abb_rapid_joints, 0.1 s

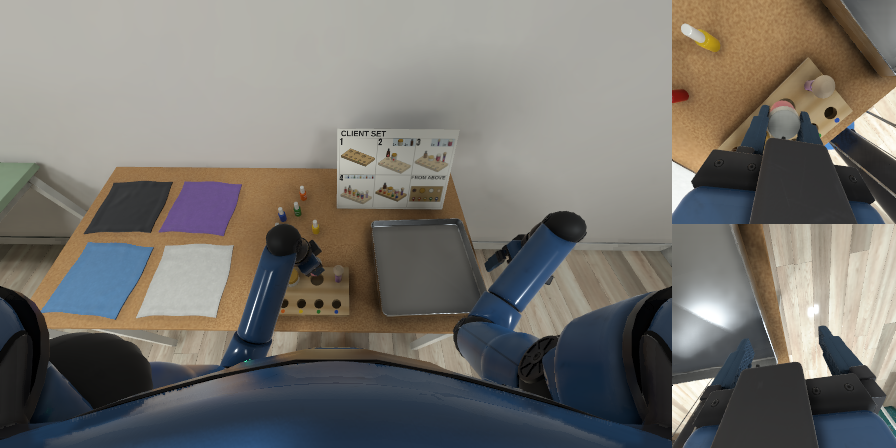R joints 43 15 100 0 -115 -43, 394 -512 117, 0 0 -100, 0 -100 0, 94. L joints -20 -5 125 9 -106 -32, 396 64 125, 16 -22 -96, -82 -57 -1, 42. Torso joints 715. Base. Head 0 58. Camera 99 0 827, 53 0 -85, 0 -100 0
T_ROB_R: MoveAbsJ [43.3,14.9,100.3,0.0,-115.2,-43.3], vmax, fine, tool0;
T_ROB_R: g_MoveTo 94.0;
T_ROB_L: MoveAbsJ [-20.0,-5.1,124.8,9.2,-106.2,-31.7], vmax, fine, tool0;
T_ROB_L: g_MoveTo 41.6;
Set_torso [715.3];
Set_base [0.0,0.0,0.0];
Set_head [0.0,57.9];

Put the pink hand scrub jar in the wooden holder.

T_ROB_R: MoveAbsJ [43.3,15.0,100.2,0.0,-115.2,-43.3], vmax, fine, tool0;
T_ROB_L: MoveAbsJ [-20.7,-7.9,122.7,9.0,-101.3,-31.8], vmax, fine, tool0;
T_ROB_L: g_MoveTo 31.6;
Set_base [0.0,-0.1,0.0];
Set_head [-0.1,57.9];
